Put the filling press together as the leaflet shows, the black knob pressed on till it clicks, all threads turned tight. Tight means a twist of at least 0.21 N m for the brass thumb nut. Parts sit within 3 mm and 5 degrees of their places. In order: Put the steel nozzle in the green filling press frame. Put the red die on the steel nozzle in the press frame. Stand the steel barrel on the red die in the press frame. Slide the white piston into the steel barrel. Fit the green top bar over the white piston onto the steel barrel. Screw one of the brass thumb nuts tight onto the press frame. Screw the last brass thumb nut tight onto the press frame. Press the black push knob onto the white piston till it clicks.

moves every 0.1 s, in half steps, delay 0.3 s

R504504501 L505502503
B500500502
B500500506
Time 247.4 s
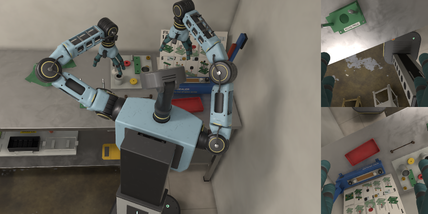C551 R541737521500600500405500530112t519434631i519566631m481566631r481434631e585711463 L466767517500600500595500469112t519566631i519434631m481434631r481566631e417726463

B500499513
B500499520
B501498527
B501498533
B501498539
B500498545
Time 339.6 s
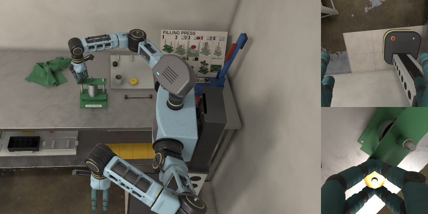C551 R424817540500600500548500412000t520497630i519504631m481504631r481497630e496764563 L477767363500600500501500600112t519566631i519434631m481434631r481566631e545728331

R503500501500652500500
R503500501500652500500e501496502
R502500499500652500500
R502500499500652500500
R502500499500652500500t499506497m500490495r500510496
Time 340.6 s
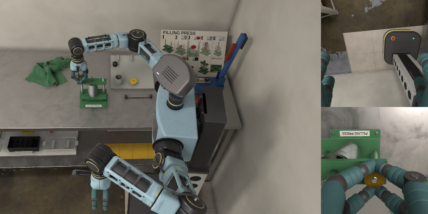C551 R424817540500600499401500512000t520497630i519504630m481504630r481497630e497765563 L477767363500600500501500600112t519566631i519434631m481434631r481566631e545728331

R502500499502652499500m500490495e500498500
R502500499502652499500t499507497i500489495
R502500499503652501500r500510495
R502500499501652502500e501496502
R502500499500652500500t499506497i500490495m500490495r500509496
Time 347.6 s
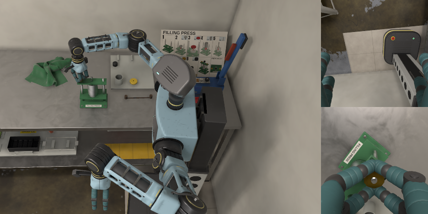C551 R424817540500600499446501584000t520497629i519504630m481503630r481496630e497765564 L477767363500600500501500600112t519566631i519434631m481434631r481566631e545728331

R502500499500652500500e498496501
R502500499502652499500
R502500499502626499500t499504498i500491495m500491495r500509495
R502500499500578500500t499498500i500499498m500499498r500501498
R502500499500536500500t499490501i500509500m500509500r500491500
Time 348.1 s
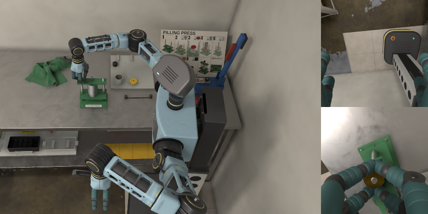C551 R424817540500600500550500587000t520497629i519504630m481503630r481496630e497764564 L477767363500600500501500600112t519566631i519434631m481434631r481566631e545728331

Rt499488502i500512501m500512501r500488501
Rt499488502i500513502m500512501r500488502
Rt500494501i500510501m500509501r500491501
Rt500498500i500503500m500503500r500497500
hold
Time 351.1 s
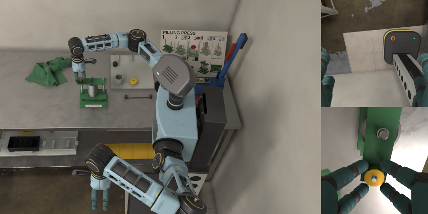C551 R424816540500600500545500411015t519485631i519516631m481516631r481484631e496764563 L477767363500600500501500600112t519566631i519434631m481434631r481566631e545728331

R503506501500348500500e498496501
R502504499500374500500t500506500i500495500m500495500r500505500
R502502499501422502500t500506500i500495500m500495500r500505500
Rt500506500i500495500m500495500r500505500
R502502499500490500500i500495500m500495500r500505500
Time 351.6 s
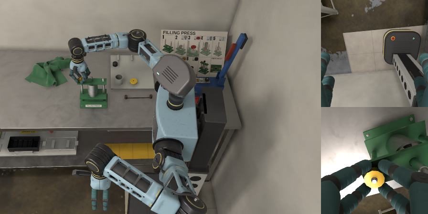C551 R424817540500600500600500497005t518490631i519511631m481512631r481488631e497764563 L477767363500600500501500600112t519566631i519434631m481434631r481566631e545728331

Rt500502499i500497500
Rt500504497i500495497m500494497r500505497
Rt500507496i500490495m500490495r500509495
R502500499500508500500t500509495i500487493m500487493r500512493
R503500501500546500500i500488494m500489494
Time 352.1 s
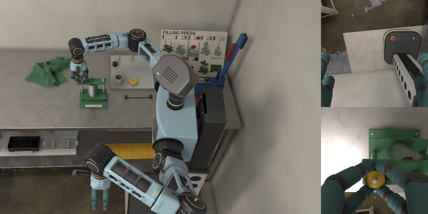C551 R424817540500600500599500512000t519494631i519508631m481507632r481493631e496764563 L477767363500600500501500600112t519566631i519434631m481434631r481566631e545728331

R503500501501588502500t500506498i500492497m500493497r500507497
R502500499501620502500m500493497
R502500499500634500500t499504499i500493497m500493497r500507497
R502500499500638500500t499505498i500491496m500491496r500509496e496494499
R502500499500640500500t499506497i500490495m500490495r500510495
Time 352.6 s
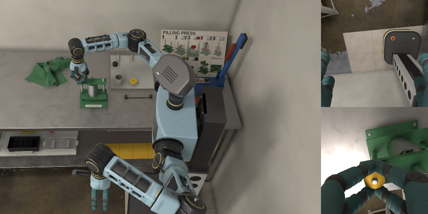C551 R424817540500600500596500473000t519498630i519505630m481505630r481495630e497764564 L477767363500600500501500600112t519566631i519434631m481434631r481566631e545728331

R502500499500640500500
R502500499500640500500m500490495
R502500499500640500500
R502500499500640500500e496496499
R502500499500638500500
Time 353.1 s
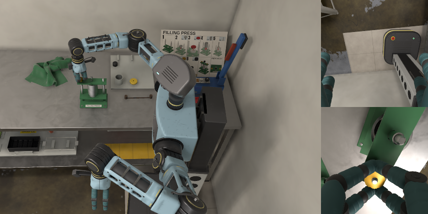C551 R424817540500600500529500404000t519498630i519504630m481504630r481496629e497764563 L477767363500600500501500600112t519566631i519434631m481434631r481566631e545728331

R502500499500638500500
R502500499500638500500
R502500499500640500500
R502500499500640500500e498496501
R502500499501640502500
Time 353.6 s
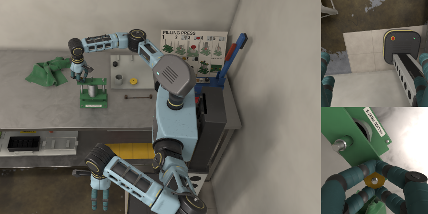C551 R424817540501600500435500424000t519498630i519504630m481504630r481496629e496764563 L477767363500600500501500600112t519566631i519434631m481434631r481566631e545728331

R502500499501640502500
R502500499500632500500
R502500499500594500500
R502500499500552500500
Rt499505498i500492496m500492496r500508497
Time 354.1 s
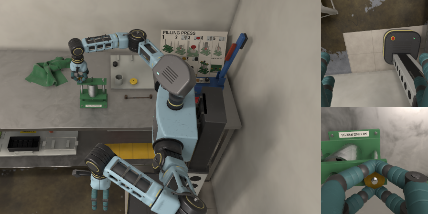C551 R424817540500600500401500515000t519498630i519504630m481504630r481496629e497765563 L477767363500600500501500600112t519566631i519434631m481434631r481566631e545728331

Rt499504498i500494497m500494497r500506497
hold
Rm500493497
R502498499t500502499i500496498m500495498r500504498
R502496499t500492501i500505500m500505500r500495500
R502494499500488500500t499482501i500516501m500516501r500484501
R502494499500466500500t499479501i500519501m500519501r500481501
R502498499500436500500t499483501i500518501m500518501r500482501
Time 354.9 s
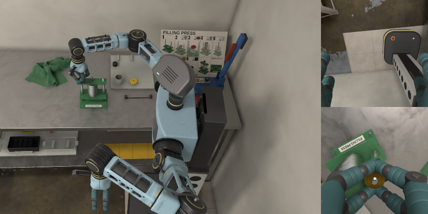C551 R424817540500600500407500536000t519497630i519505630m481505630r481495630e497765564 L477767363500600500501500600112t519566631i519434631m481434631r481566631e545728331

R502502499500404500500t500492500i500509500m500509500r500490500e498492501
R501502502500380500500t500498500r500496500
R499502504500368500500
R496502508500364500500
R492502507500364500500
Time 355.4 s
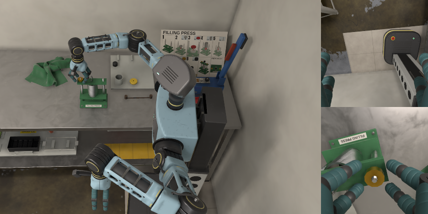C551 R424817540500600500400500498033t518475631i519525631m481524631r481475631e497764563 L477767363500600500501500600112t519566631i519434631m481434631r481566631e545728331

R487504504500364500500
R484504501500364500500e482496489
R484504496500376500500e483496486
R487504491501396502500e486496490
R493504492500428500500t500505500i500496500m500495500r500505500e489496493
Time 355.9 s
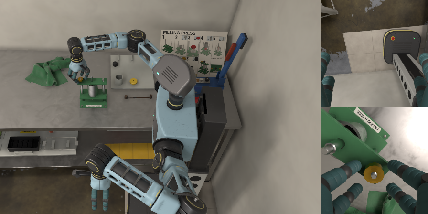C551 R422817541501600500446500416033t518475631i519525631m481525631r481475631e495765562 L477767363500600500501500600112t519566631i519434631m481434631r481566631e545728331

R498502494500460500500e494498494
Rt500505500i500496500
Rt500505500i500496500m500495500r500505500
Rt501500500i500496500m500496500r500505500
Rt500499500i500496500m500495500
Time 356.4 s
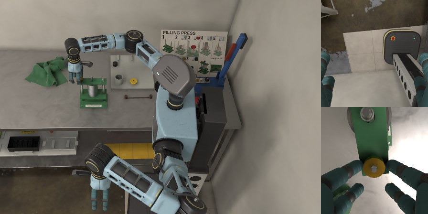C551 R419817540501600500503500400026t518479631i519522631m481521631r481478631e493764561 L477767363500600500501500600112t519566631i519434631m481434631r481566631e545728331

Ri500501500m500495500r500505500
Rr500505500
Rm500496500
Rm500496500r500505500
Rm500496500r500505500
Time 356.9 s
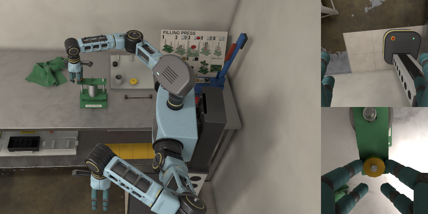C551 R419817540501600500504500400025t518479631i519520631m481514631r481485631e493764561 L477767363500600500501500600112t519566631i519434631m481434631r481566631e545728331

Rt500501500m500495500r500505500
Rm500495500r500505500
Rm500495500r500505500
Rt500502500i500499500m500499500r500501500
Rt500512496i500484495m500486493r500514493
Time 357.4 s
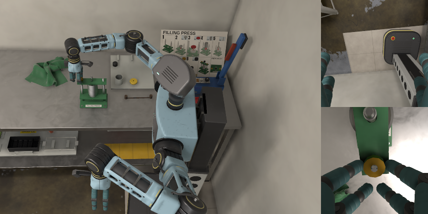C551 R419817540501600500504500400025t518479631i519521631m481509631r481491631e493764561 L477767363500600500501500600112t519566631i519434631m481434631r481566631e545728331

Rt500521491i500470486m500473482r500527482
Rt500527486i500462478m500465473r500535473
R503500501501510502500
R503500503501532502500i500462477
R502500508500558500500
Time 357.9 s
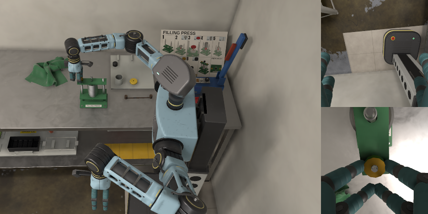C551 R419817540501600500504500400019t518483630i519518631m481505630r481495630e493764561 L477767363500600500501500600112t519566631i519434631m481434631r481566631e545728331

R505500511500580500500
R506500513500594500500
R508500512500602500500
R510500512500604500500e506494506
R512500511500606500500
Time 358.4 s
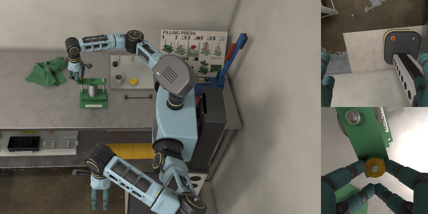C551 R420817542500600500464500407019t518483630i519518631m481505630r481495630e494765561 L477767363500600500501500600112t519566631i519434631m481434631r481566631e545728331

R513500509500598500500
R513500507500588500500
R509500503500566500500
R507500502500540500500
hold
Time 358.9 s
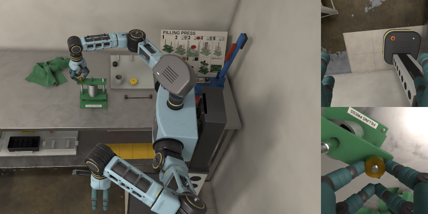C551 R422817544500600500412500453019t517483630i519518631m481505630r481495630e496764563 L477767363500600500501500600112t519566631i519434631m481434631r481566631e545728331

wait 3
Rt501513495i499479491m500481489r500519489
Rt500499500i500499500m500499500r500499500
Rt500498500i500502500m500502500r500498500
Rt500496500i500504500m500504500r500496500
Rt501492500i500509500m500514500r500487500
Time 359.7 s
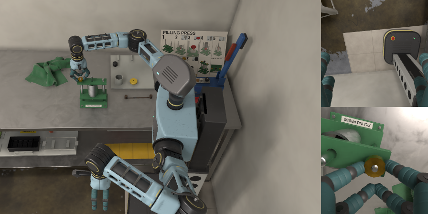C551 R422817544500600500405500468021t516482630i519519631m481506630r481494630e497764564 L477767363500600500501500600112t519566631i519434631m481434631r481566631e545728331

Rt501491500i500509499m500516500r500484500
Rt502495500i500504500
Rt501502500i500498500m500508500r500492500
R502500499
R502498499r500498500
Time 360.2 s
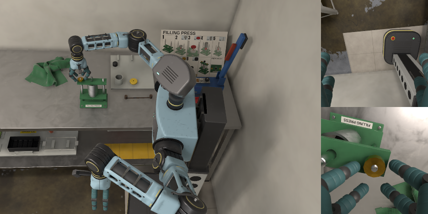C551 R422817544500600500405500469040t517472631i519528631m481520631r481480631e497764564 L477767363500600500501500600112t519566631i519434631m481434631r481566631e545728331

R502496499
R502496499
R502490499
R502482499
R506470505
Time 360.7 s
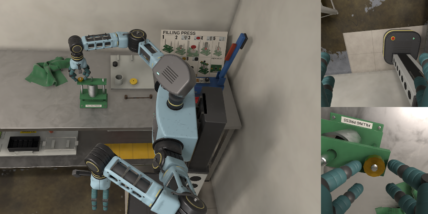C551 R422817544500600500405500469033t518476631i519525631m481524631r481476631e497764564 L477767363500600500501500600112t519566631i519434631m481434631r481566631e545728331

R511458509
R526458523t501504500i500496500m500496500r500504500
R545468543500498500500
R566482565i500496500r500504500
R585492585499496498500t500502500i500495499m500496499r500505499
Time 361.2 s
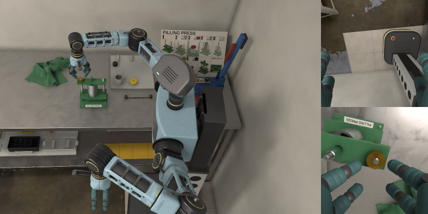C551 R424810545500600500405499469031t518477631i519524631m481524631r481476631e498763564 L477767363500600500501500600112t519566631i519434631m481434631r481566631e545728331

R597498596499496498500t500510497i500483494m500483494r500517494
R603502602499496498500t500503500i500494499m500494499r500506499
R605502604502496499500t500511496i500484494m500484494r500516494
R605502604502496499500t500495502i500508503m500508503r500492503
R605500604502496499500t500495502
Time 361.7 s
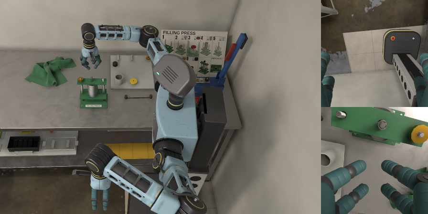C551 R440808562500600499406499467010t519485629i519511628m481511628r481489628e516763573 L477767363500600500501500600112t519566631i519434631m481434631r481566631e545728331

R605502604499496498500
R605508604499496498500e589502502
R605516604499496498500e583506497
R605534602502496499500e578506495
R605554602502496499500e570506491
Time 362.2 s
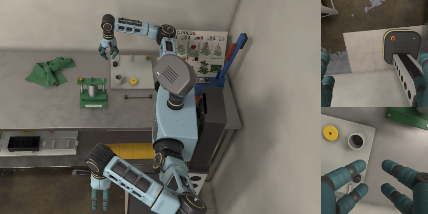C551 R462808585500600499407499464021t519481631i519518631m481518631r481482631e537762576 L477767363500600500501500600112t519566631i519434631m481434631r481566631e545728331

R605576602502494499500e562504491
R605592604e550504491
R605600604502496499500e537504493
R605606604502496499500e521508494 Le500500500
R605606604502496499500
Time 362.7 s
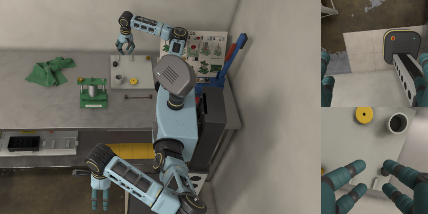C551 R483820607500600499408499461022t519481631i519519631m481519631r481481631e552764574 L477767363500600500501500600112t519566631i519434631m481434631r481566631e545728331

R603608602502496499500
R599602597502496499500
R590594587502496499500
R571574572
R550552554
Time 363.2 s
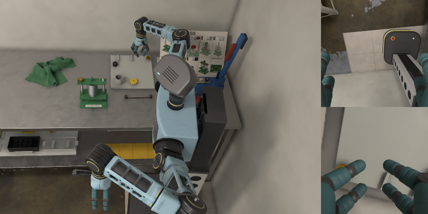C551 R505842628500600498409499458022t519481631i519519631m481519631r481481631e552766574 L477767363500600500501500600112t519566631i519434631m481434631r481566631e545728331

R530528535504498501500
hold
hold
hold
R500502500
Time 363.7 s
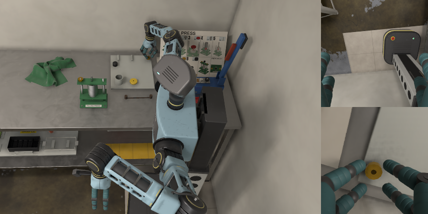C551 R515853639500600499410500456022t519481631i519519631m481519631r481481631e544769575 L477767363500600500501500600112t519566631i519434631m481434631r481566631e545728331

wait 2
R499506498
R499512498
R497522499
R497530499
R497528499t500504499i500495499m500495499r500505499
R500522500t500502500i500498500m500498500r500502500e477498501
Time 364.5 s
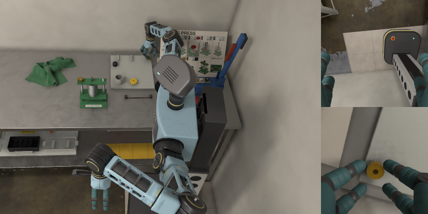C551 R515854639500600500410500456022t519481631i519519631m481519631r481481631e543769575 L477767363500600500501500600112t519566631i519434631m481434631r481566631e545728331

R502514499502500499500t500503499i500496499m500496499r500504499e486496502
Rt500499500i500501500m500501500r500499500
Rt500503499i500496499m500496499r500504499
Rt500503501i500497501m500497501r500503501
hold
